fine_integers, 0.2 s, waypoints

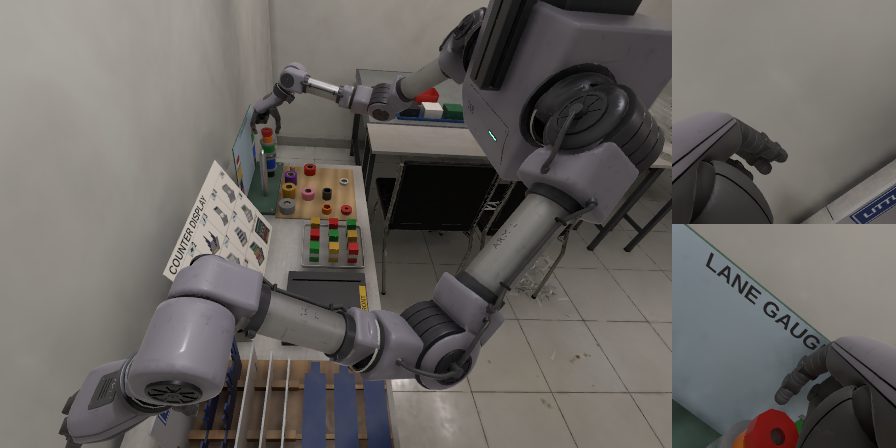R 587 -543 1033, 0 0 -100, 100 3 0, 40, tips 15 9 124, 24 85 125, 5 43 74, -11 40 66, -27 38 59. L 615 441 1146, 0 -2 -100, -100 1 0, 96, tips 15 12 123, 26 -105 124, 5 -106 125, -16 -106 122, -40 -102 103. Base. Camera 402 605 1633, -7 -73 -68, -100 3 7
58655,-54258,103281,21868,22526,55,4037,1469,864,12417,2392,8459,12532,500,4342,7409,-1133,4029,6559,-2705,3761,5937,61504,44128,114612,22025,-22204,297,9600,1501,1197,12309,2592,-10543,12444,500,-10620,12530,-1612,-10634,12168,-3972,-10203,10318,0,0,0

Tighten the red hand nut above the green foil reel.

58763,-54267,103424,19109,24916,56,3291,1469,1413,12417,2290,7686,12532,500,4353,7361,-1150,4027,6569,-2726,3732,5917,61522,44113,114616,22025,-22203,301,9600,1500,1195,12309,2592,-10541,12444,500,-10617,12530,-1612,-10634,12168,-3972,-10201,10319,10,-8,1
